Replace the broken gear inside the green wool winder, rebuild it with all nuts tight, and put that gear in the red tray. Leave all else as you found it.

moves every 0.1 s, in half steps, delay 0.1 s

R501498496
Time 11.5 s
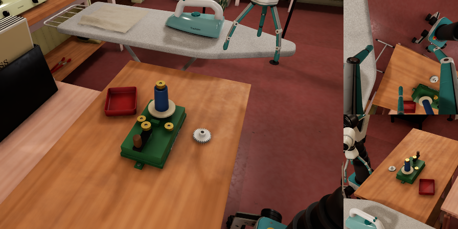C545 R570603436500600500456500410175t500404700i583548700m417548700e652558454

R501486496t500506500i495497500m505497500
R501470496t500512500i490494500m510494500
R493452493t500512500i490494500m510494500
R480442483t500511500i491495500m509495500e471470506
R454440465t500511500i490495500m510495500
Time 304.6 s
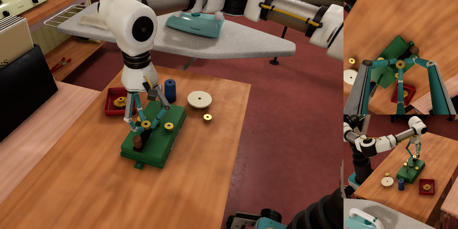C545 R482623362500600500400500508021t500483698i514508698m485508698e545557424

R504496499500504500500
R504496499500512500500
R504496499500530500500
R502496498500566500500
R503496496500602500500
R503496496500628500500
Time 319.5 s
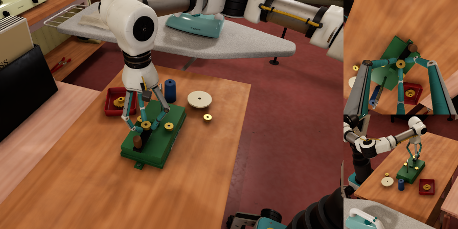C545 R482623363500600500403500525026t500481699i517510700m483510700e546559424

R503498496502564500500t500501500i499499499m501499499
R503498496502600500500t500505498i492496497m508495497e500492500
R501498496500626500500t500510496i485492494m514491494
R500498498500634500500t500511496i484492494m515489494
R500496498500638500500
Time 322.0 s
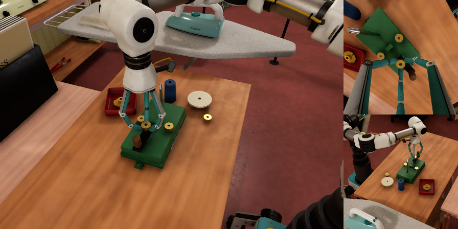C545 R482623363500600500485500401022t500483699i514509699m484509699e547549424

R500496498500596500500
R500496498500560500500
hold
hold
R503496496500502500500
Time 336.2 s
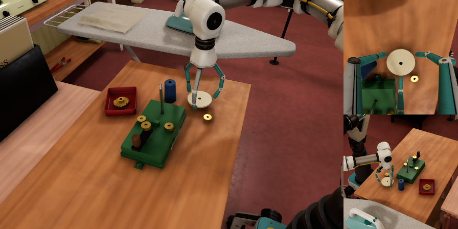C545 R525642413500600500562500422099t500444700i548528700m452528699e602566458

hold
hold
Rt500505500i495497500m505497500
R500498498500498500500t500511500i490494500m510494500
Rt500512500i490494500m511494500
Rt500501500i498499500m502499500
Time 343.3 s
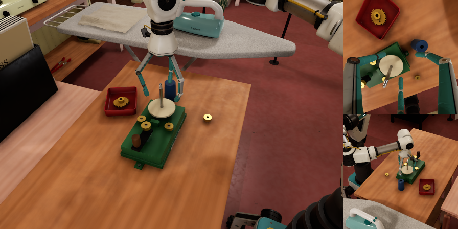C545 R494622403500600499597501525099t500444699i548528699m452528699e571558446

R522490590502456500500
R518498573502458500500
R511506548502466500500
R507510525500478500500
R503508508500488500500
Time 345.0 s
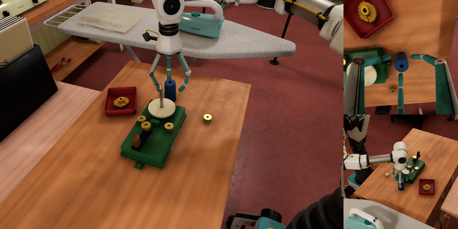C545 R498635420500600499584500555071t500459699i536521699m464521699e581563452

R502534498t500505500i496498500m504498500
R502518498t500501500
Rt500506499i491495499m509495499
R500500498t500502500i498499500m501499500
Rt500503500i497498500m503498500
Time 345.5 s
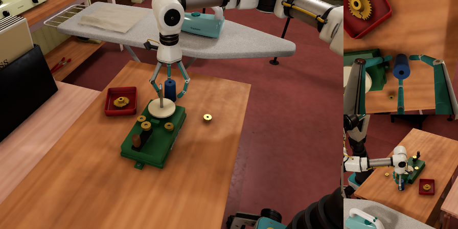C545 R498641420500600499584501555055t500465699i529517699m471517699e582567452

Rt500499501i502501501m498501501
hold
Rt500504500i496498500m504498500
Rt500511500i490494500m509495500
Rt500512500i489494500m510494500
Rt500501500i498499500m501499500
R501496496500498500500t500503499i494497498m507496498
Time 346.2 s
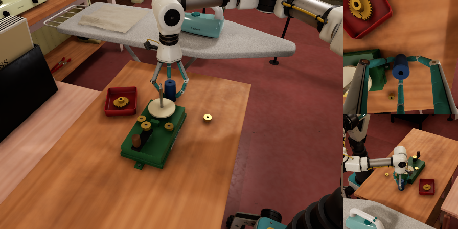C545 R498641420500600499584501555040t500474700i522513700m477513700e582567452

Rt500509496i487493495m514493495
R500488498t500513496i483490494m518490494
R500472498m516491495
R501444494502492500500
R500414488502480500500m516491495
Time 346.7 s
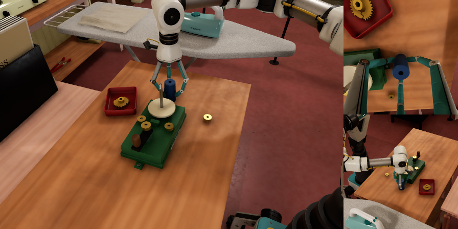C545 R498640420500600499583501555037t500475698i521512699m478512699e582566452

R497390477502466500500
R495376467500458500500
R492374454500454498500
R490376442500452498500
R486382427500452500500e458444470
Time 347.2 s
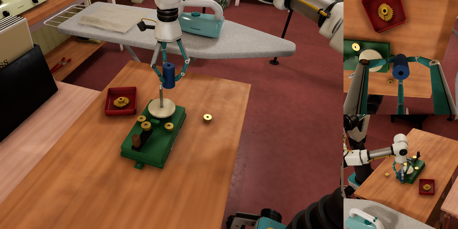C545 R497619416500600500569501573037t500475698i521512699m478512699e579558450

R484390415500452500500
R484404411500452500500
R483424409500452500500e452448457
R486452417500452500500e461456462
R488482432500456500500e470474471
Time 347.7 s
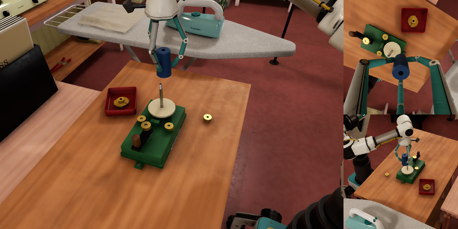C545 R494597399500600500539500592037t500475698i521512699m478512699e568546442

R491506452500464500500e482496485
R496520473500478500500
R499518490
hold
hold
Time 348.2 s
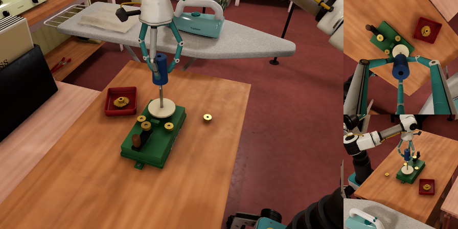C545 R492597390500600500517500599037t500475698i521512699m478512699e564543438

hold
R501498496
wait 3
R500500498t500510498i483491495
R500504498
R500508498
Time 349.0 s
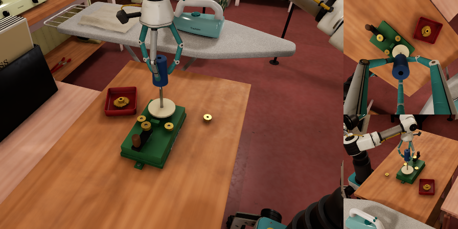C545 R492598390500600500517500599037t500475698i521512699m478512699e564544438

R501510496
R501510496
R501510496
R500508498
R502506498
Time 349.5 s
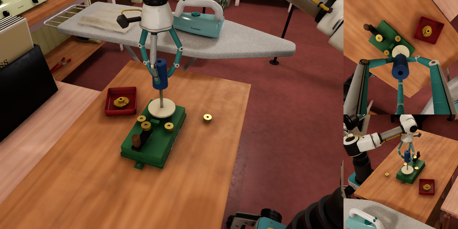C545 R492601390500600500517500599037t500475699i521512699m478512699e564545439

Rt500511497m517492494
hold
hold
R500510498
R500526498
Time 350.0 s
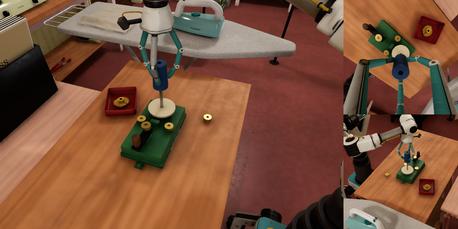C545 R492602390500600500517500599037t500475698i521512699m478512699e564545439

R500546498
R501560496
R501568496
R501570496
R500560498
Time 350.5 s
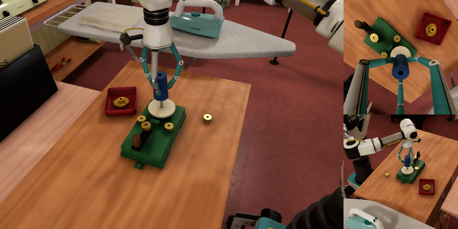C545 R492613390500600500517500599037t500475698i521512699m478512699e564550440

R500548498
R502534498
R503524496
hold
hold
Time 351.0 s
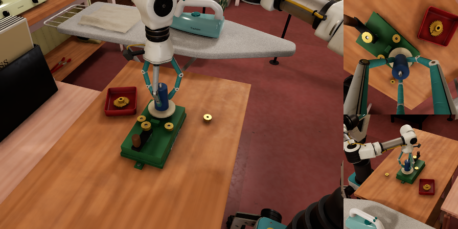C545 R492623390500600500517500599037t500475698i521512699m478512699e564555441

hold
R500498498t500508498i488493496m513494496
R500498498500498500500t500503499i496498499m504498499
R500496498t500499500i501500500m499500500
R501492496t500499500i501501500m499501500
R501480496t500498500i501501500m499501500
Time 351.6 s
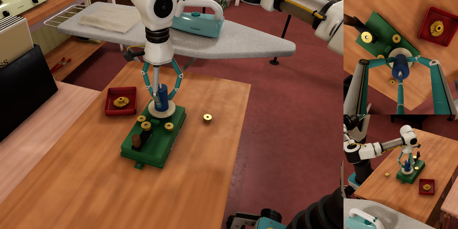C545 R492623390500600500516500599040t500474699i522513699m477513699e564556441

R501464496t500498500i502501500m498501500
R502438498500498500500t500494500i506503500m495503500
R507420497500494500500t500494500i507504500m494503500
R516410498500482500500t500495501
R527416498502470500500t500497501e518464505
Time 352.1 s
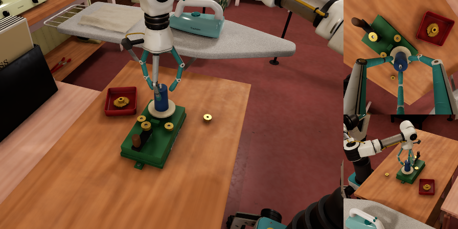C545 R492613390500600500514500599054t500467699i529517699m471516699e564552441

R546438501502462500500e530472514
R562462503500458500500m500501501
R580494505500456500500
R592522505500456498500
R598552506500456498500
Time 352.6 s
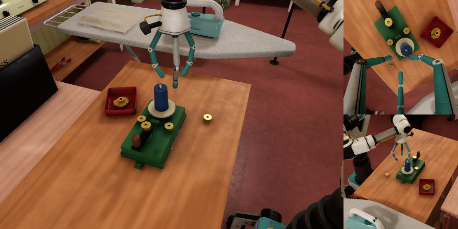C545 R503603391499600500485500599057t500465700i530518699m470518700e571547444

R598572504500456498500
R592586503500454500500
R585594502500454498500
R572598502500454498500e561548529
R558598502500456498500e551542521
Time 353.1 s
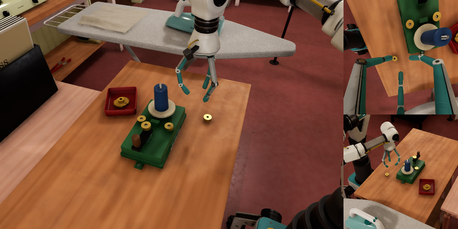C545 R523620392499600500454499589057t500465700i530518699m470518700e585556453

R542588500500458500500e542540516
R529574498500460500500e531538512
R514554498500470500500e517530507
R506538499500480500500e512520504
R502520498
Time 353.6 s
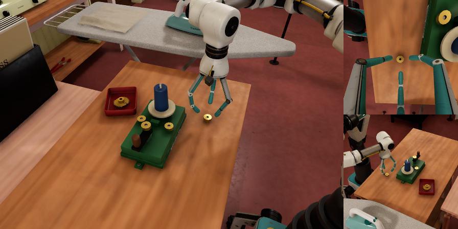C545 R530637393500600500431500572057t500465700i530518699m470518700e592564456

hold
hold
hold
hold
R503508496t500505500i496497500m505497500
R503520496
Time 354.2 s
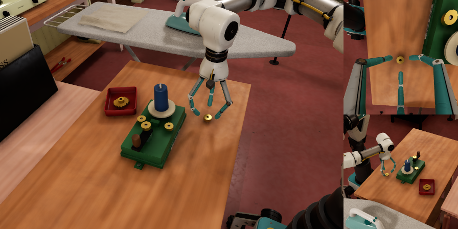C545 R530639393499600500429500570057t500465700i530518699m470518700e593565456

R503530496t500505500i496497500m505497500
R501532496t500505500i496498500m504497500
R499528496500500500500t500502499m503498499
R501522496t500507498i491495498m509495497
Rt500501500i499500500m502499500
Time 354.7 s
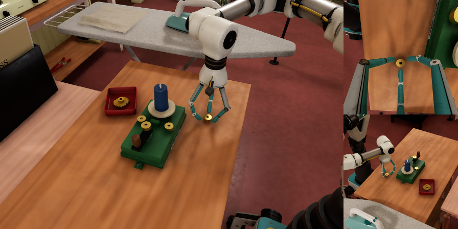C545 R530645393500600500429500571041t500473699i524514699m477513699e592568456

Rt500505500i494497499m506497499
Rt500498501i503502501m496502501
Rm497502501
hold
R500498498
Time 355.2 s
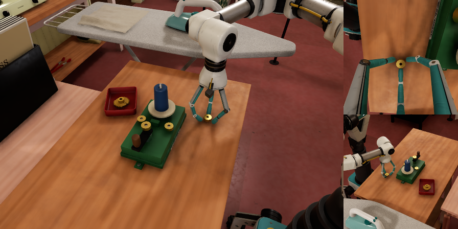C545 R531646393500600500429500570038t500475699i522513699m479512699e592569456

Rt500505500i495497500m505497500
Rt500511500i490494500m510494500
Rt500507500i495497500m505497500
R501498496500498500500t500504499i494497498m506496498
Rt500508497i489493496m511493495
Rt500512496i484490494m517490494
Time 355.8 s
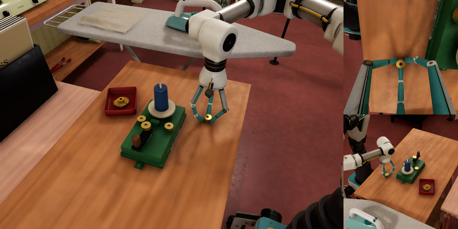C545 R530646393500600500429500570025t500482699i516510699m484509700e592569456

R500488498t500512496m516491494
R500474498
R494448497500494500500t500510497i488493496m511493496
R484424496500482500500t500509497i489493496m510493496
R471406494500468500500
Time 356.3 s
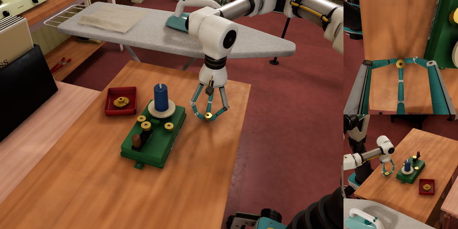C545 R530643393500600500428500569022t500482699i515509699m486509699e592568456

R458400494500458500500e469454488
R447402492500454500500
R438404493500452500500
R432408492502452500500
R428410492502452500500
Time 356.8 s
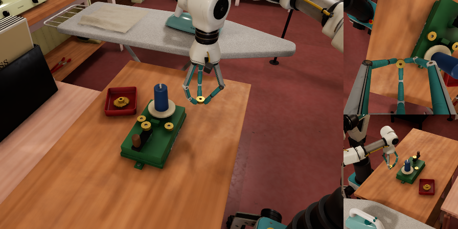C545 R521624392500600499412500547022t500482698i515509699m486509699e585559453

R424416491502454500500
R421420491500454500500
R419428490500454500500
R417436490500452500500m510492496
R422454491502454500500
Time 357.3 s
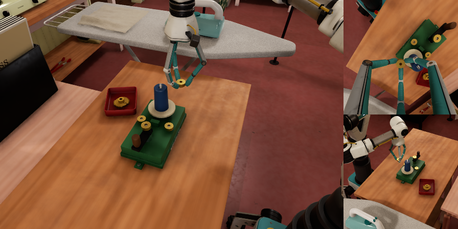C545 R505606391500600500401501514022t500482698i515509699m486509699e572552446

R434476493502456502500
R454498495502466502500
R476512497500480502500
R492516497
hold
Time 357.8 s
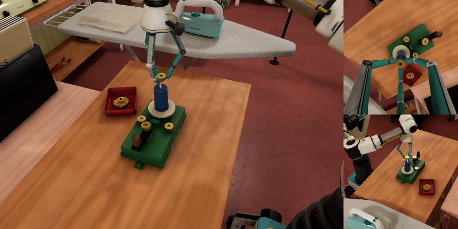C545 R492602390500600500401500486022t500482698i515509699m486508699e563550439

hold
hold
hold
R500500498
hold
R498502498
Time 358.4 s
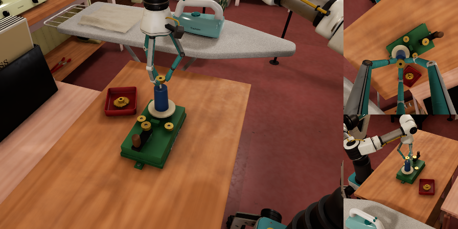C545 R492603390500600500401500485022t500482698i515509699m486508699e563551439

R500504498i490492496m510492496
R500508498
R500508498
R500508498
R501508496
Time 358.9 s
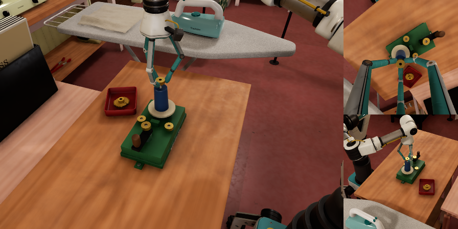C545 R492605390500600500401500485022t500482699i515508699m486508699e563551440

R503510496
R503510496
hold
R500502498
Ri488492495m510491496e500498500
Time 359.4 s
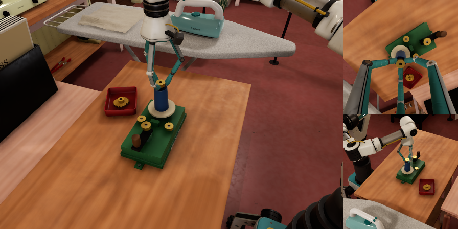C545 R492607390500600500401500485022t500482698i515508699m486508699e563552440

hold
Rt500512496i486491494m512490495
Rt500513496i485490494m514489494
Rt500515495i483489493m516488493
R502498498
R502496498500502500500
R503496496500512500500t500515495i483488493
R503496496500528500500
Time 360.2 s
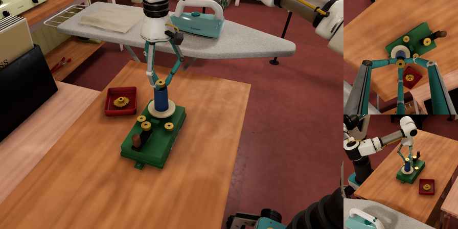C545 R492607390500600500401500485021t500482698i515508698m486508699e563552440

R503496496502566500500
R503496496502602500500
R503496496500628500500e504490501
R503496496500638500500
R503496496500640500500
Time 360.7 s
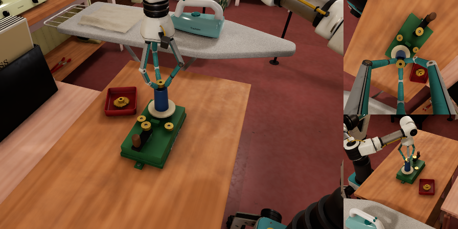C545 R492607390500600500406500535021t500482698i515508698m486508699e563551440

R503496496500642500500
R501496496500642500500
R501496496500642500500e504490501
R501496496500642500500
R501496496500642500500m516486493
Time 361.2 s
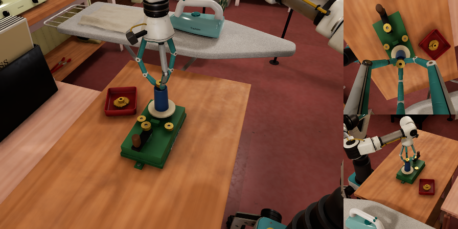C545 R492607390500600500482500598021t500482698i515508698m486508699e564549440

R501496496500642500500
R501496496500642500500e506486501
R501496496500642500500
R499496496502642500500
R499496496502642500500
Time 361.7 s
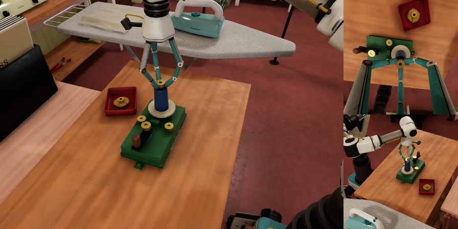C545 R492607390500600499575500566021t500482698i515508698m486508699e565546440

R499496496500642500500
R498496498500642500500e508486501
R498498498500642500500
R498496498502642500500
R498496498502642500500
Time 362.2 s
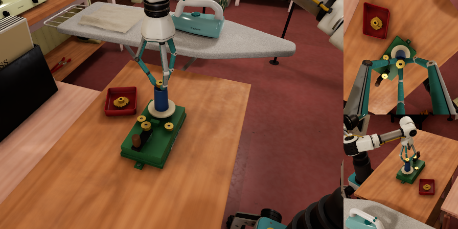C545 R492607390500600499595500470021t500483698i515508698m486508699e565543439

R500496498500642500500
R500496498500642500500e506484499
R500496500500642500500
R500496500502642500500
R500498500500642500500
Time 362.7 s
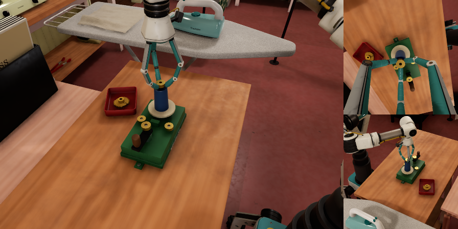C545 R492607390500600500523500403021t500482698i515508698m486508699e566539439

R500496500500640500500
R500496500500622500500e507482497
R502496498500598500500
R502496498500562500500m515485493
hold
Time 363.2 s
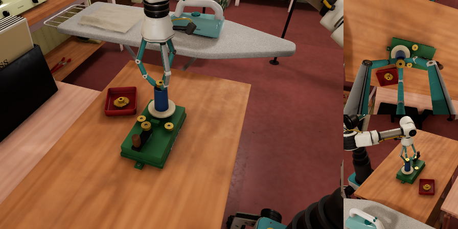C545 R492607390500600500435500424021t500482698i515508698m486508699e567535438

hold
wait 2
Rt500511497i487491495m512489495
R502496498502496498500t500504499i496497498m504496498
R502496498502484498500t500499500i501500500m499500500
R502498498502464500500t500499500i501500500m499500500
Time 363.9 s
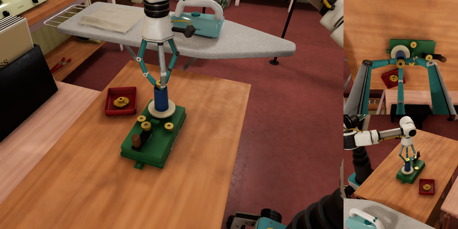C545 R492607390500600500426499433022t500482698i515509699m485508699e568535438

R500498498500430500500t500498500i501500500m499500500
R500498498500398500500t500498500i502500500m498501500
R500498498500376500500t500496500i503501500m497502500
R501498496500366500500t500498500
R501498496500364500500t500498500i502502500m497502500e499520506
